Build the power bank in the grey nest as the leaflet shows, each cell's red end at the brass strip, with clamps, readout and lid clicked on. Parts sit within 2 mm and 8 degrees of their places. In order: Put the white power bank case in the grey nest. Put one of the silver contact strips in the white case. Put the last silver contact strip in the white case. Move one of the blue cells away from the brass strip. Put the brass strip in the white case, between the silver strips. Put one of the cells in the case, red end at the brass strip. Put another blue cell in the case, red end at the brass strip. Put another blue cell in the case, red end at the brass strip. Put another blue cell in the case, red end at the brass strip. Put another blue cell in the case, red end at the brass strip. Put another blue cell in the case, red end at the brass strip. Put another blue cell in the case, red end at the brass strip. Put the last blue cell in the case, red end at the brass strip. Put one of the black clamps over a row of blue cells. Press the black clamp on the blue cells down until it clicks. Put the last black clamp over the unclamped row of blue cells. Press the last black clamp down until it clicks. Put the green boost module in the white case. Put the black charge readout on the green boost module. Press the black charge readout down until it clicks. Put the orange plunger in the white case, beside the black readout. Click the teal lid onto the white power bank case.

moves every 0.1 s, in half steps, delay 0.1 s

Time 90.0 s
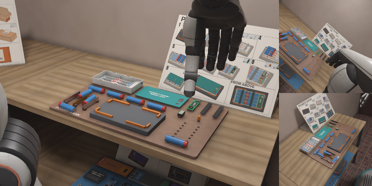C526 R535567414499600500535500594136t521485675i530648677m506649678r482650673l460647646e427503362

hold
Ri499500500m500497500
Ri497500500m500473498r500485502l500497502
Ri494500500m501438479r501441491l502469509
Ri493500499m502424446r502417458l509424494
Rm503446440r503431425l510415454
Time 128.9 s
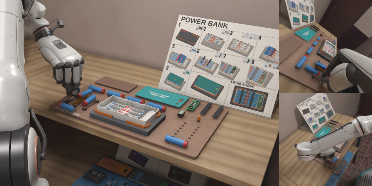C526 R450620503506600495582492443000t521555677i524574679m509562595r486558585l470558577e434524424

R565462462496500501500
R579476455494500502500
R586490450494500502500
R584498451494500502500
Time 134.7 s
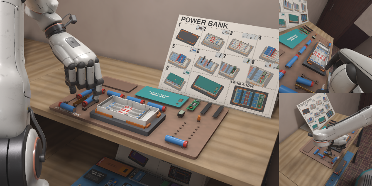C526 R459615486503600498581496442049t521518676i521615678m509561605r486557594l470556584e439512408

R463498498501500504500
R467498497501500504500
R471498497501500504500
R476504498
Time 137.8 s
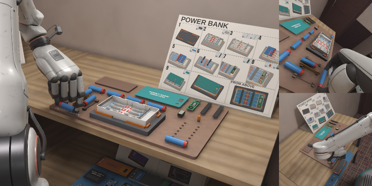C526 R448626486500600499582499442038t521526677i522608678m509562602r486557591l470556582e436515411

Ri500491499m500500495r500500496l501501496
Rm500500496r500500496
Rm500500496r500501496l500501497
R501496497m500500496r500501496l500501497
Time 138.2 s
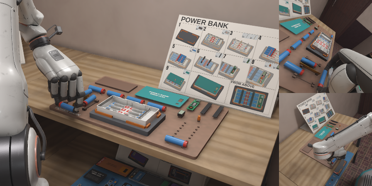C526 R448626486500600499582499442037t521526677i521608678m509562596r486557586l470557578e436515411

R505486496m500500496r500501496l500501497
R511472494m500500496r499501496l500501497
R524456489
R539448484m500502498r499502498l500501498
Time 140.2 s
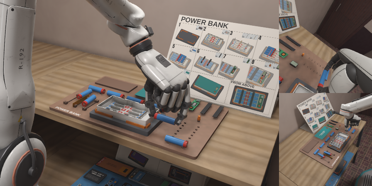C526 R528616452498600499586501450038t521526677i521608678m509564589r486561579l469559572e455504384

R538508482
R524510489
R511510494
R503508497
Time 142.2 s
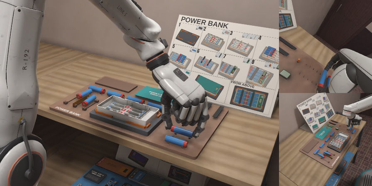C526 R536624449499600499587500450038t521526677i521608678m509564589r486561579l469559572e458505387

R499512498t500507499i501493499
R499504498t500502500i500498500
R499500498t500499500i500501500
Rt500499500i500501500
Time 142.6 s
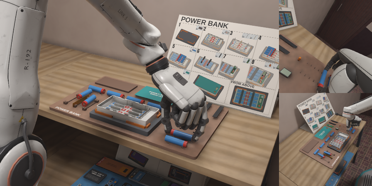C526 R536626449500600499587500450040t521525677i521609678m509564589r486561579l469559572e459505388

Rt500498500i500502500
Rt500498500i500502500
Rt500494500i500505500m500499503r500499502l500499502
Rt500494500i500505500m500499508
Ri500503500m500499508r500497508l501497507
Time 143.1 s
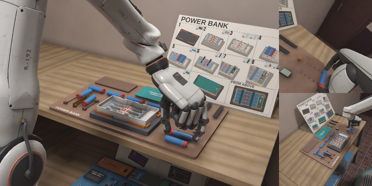C526 R536625449500600499587500450046t521521677i521613678m509563591r486560581l469559573e459505388

Rm500500509r500498506l501499504
Rm500499508l501498508
Rm500499507r500500503
Rl501499505
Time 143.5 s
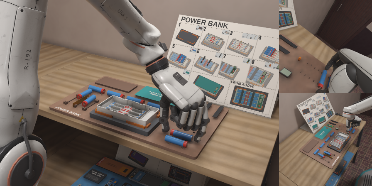C526 R536625449500600499587500450049t521518677i521615678m509562603r486558587l469556581e459505388

Rr500500503
Rr500500503l501500502
Rr500500503
Rr500500503
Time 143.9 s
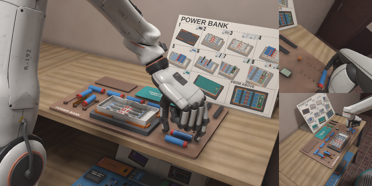C526 R536625449500600499587500450049t521518677i521615678m509562605r486558591l470555585e459505388

Rr500499502
R498500501
hold
hold
R499498498
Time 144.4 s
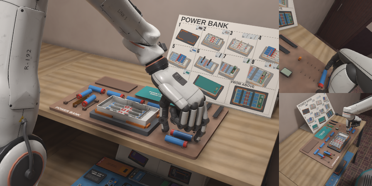C526 R536626449500600499587500450049t521518677i521615678m509562605r486557594l470555585e459505388

hold
R499492498
R499480498
R498464501t500495500i500505500
R493452505500496500500t500489500i500511500
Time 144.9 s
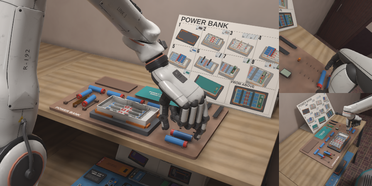C526 R536622449500600499587500450051t521517677i521616678m509562605r486557594l470555585e458505386

R481450511500488500500t501488500i501512500
R464458519500480500500
R449474529500472500500i500503500
R432488541500462500500t500499500
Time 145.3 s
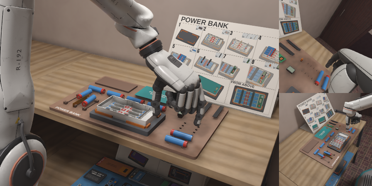C526 R529613454500600499593500463068t522505677i522628678m509562605r486557594l470555585e452503380

R418498550501454502500
R405500560501446502500
R399502562501442502500
R395504563501440502500
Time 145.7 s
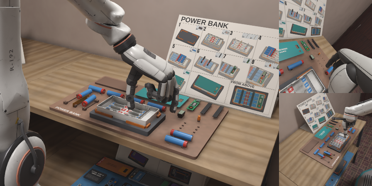C526 R509613466501600498600499501069t521505677i521628678m509562605r486557594l470555585e448502374

R395506563501440504500
R395508563501442504500
R397508562501442504500
R396510565504440505500
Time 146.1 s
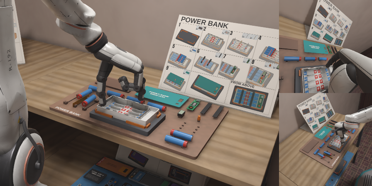C526 R487615480502600497590500544069t521505677i521628678m509562605r486557594l470555585e446502372

R399510562504442505500
R404510558502444506500
R415508554501450504500
R431508544503460503500
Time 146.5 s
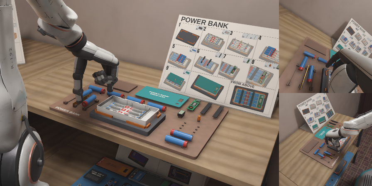C526 R466617493502600497565501576069t521505677i521628678m509562605r486557594l470555585e445502375

R446510532504470505500
R463510522504478505500
R481510513501488504500
R493508505
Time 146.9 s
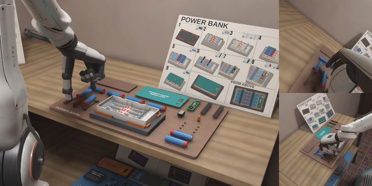C526 R457619498501600498550501586069t521505677i521628678m509562605r486557594l470555585e445502379

R498506501503498501500
R502506499
hold
R502502499
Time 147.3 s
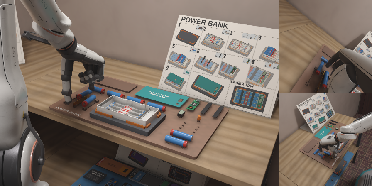C526 R457621499500600499549501587069t521505677i521628678m509562605r486557594l470555585e445503379

hold
hold
hold
R501504497
R501508496
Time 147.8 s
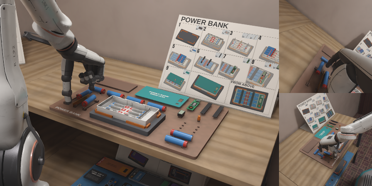C526 R457621499500600499550501587069t521505677i521628678m509562605r486557594l470555585e445503380

R501514496
R501516497
R502514499
R502510499
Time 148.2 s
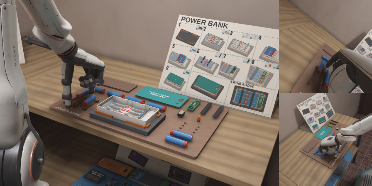C526 R457625498500600499550501587069t521505677i521628678m509562605r486557594l470555585e445503381

hold
hold
R499498498
Rt500502500i500498500
Rt500505500i500495500
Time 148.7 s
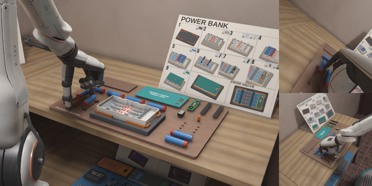C526 R457626498500600499550501587068t521505677i521628678m509562605r486557594l470555585e445503382

hold
Rt500504500i500495500
Rt500504500i500495500
Rt500504500i500495500
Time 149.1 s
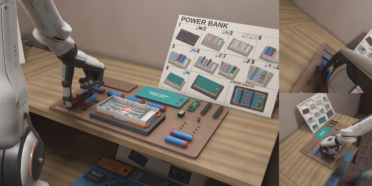C526 R457626498500600499550501587059t522511677i521621678m509562605r486557594l470555585e445503382

Rt500504500i500495500
Rt500499500i500499500
Rt500503500i500496500m500500499r500500499l500500498
Rt500505500m500500495r500500496l500500496
Rt500506500i501495500r500500496l501500496
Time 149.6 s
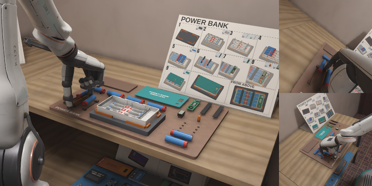C526 R457626498500600499550501587057t521512677i521618678m509562603r486557592l470555583e445503382

Rt500506500m500500495r500500496l501501496
Ri500495500m500500496r500500496l501501496
Rm500500496r500501496
Rm500500496l500501497
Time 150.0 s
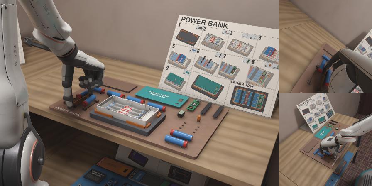C526 R457626498500600499550501587056t521513677i521618678m509562597r486557587l470556578e445503382

Rm500501497r499502498
R502488499
R503474497
R512460492498500501500
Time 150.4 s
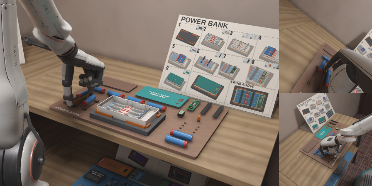C526 R457623498500600499550501587056t521513677i521618678m509563594r486558585l470557576e445503380

R524454485
R546456475499500503500
R566462464497500503500r500501499
R579478455
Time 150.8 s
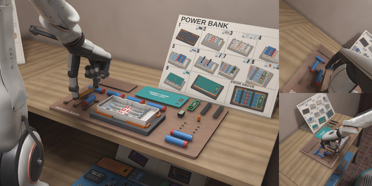C526 R466614493498600498550503587056t521513677i521618678m509563594r486559585l470557576e446502372

R584492451496500501500
R586498450494500502500
R585498453494500502500
R576500458496500499500
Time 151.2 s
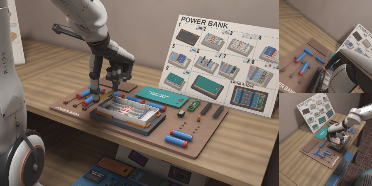C526 R484613483496600495549506587056t521513677i521618678m509563594r486559584l470557576e445501367

R564502464496500499500
R541504477
R522504486
hold
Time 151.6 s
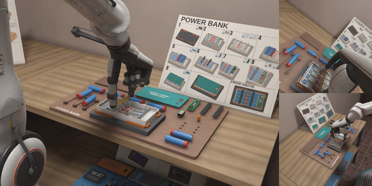C526 R493614477495600494549508587056t521513677i521618678m509563594r486559584l470557576e445501367

hold
R500500500
hold
hold
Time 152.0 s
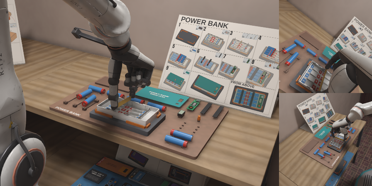C526 R494615477496600493549508587056t521513677i521618678m509563594r486559584l470557576e445501367

hold
R500502500499500498500
R500506500
R500510500
R500510500
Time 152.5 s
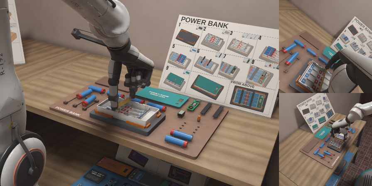C526 R494615477497600493549508587056t521513677i521618678m509563594r486559584l470557576e446501367

R503506501
R503502503502500499500
R503502501
R499502498504500499500
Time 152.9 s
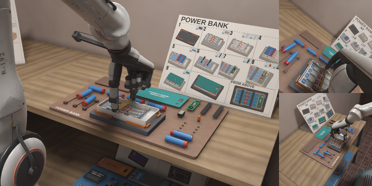C526 R494617478497600493549507587057t521513677i521618678m509563594r486559584l470557576e446501368

R499502496505500496500
R499502496507500495500
R499502496508500497500
R499502496506500498500
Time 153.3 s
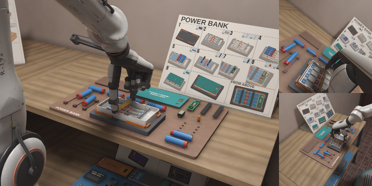C526 R494618478499600497549503587057t521513677i521618678m509563594r486559584l470557576e445501366

hold
hold
R499500498
hold
Rt500504500i500496500
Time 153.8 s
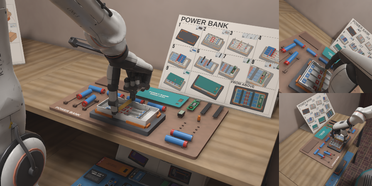C526 R494618478500600499549501587057t521513677i521618678m509563594r486559584l470557576e445501366

Rt500501500i500499500
Rt500499500i500501500
Rt500499500i500501500
Rt500498500i500502500
Rt500497500i500503500
Rt500496500i500504500
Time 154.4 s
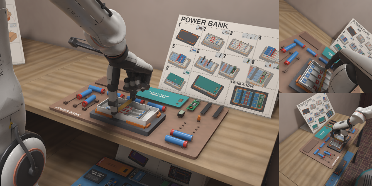C526 R494618478500600499549501587060t521511677i521620678m509563594r486559584l470557576e445501366

Ri500504500m500499504r500499503l500499502
Rt500499500m500499507r500501504l500500504
Rm500500508r500501505l500500504
Rm500500506r500501504l500500504
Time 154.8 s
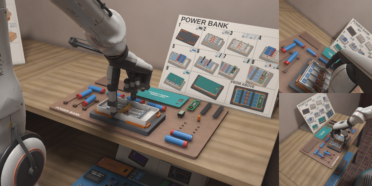C526 R494618478500600499549501587064t521508677i521625678m509562600r486559587l469557579e445501366

Rm500500504
Rr500499502l500500502
Rr500499502l501500502
Rm500500501
Rr500499502l501499501
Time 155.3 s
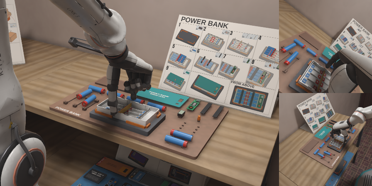C526 R494618478500600499549501587064t521508677i521625678m509562605r486559592l470557584e445501366

R500492500
R500484500r500499501l500499501
R501480497
R501482497
hold
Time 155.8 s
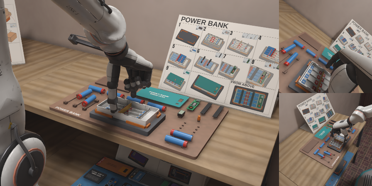C526 R494615478500600499549501587064t521508677i521625678m509562605r486557594l469555585e444501364

R500496500l501500500
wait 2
Ri501501500
Rt500497501i502504501m500500506
Rt500490501i505511501m499502529
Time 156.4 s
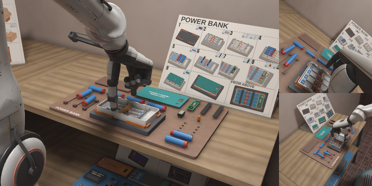C526 R494614478500600499549501587065t521508677i521625678m509562606r486557594l470555585e444501364

Rt500483500i508517500m498531559
Rt500481498i508514499m499577562
Ri507510498m501573538
Ri504506498m502552510
